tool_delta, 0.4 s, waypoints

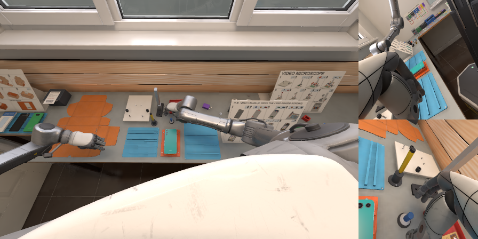R -51 768 462, -3 100 -2, -83 -1 56, 69, tips 12 9 134, 26 94 135, 7 94 135, -10 43 71. L -407 682 215, 30 95 0, -95 30 0, 0, tips 23 -48 87, 19 -51 134, 6 -47 80, -11 -44 71. Base. Head -18 60. Camera 837, 0 87 50, 100 0 0

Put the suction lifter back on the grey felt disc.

R511455434501498509506t500497500i500502500m500503500r500499500 L500500500t500500500i500500500m500500500r500500500 B500500500 E501500
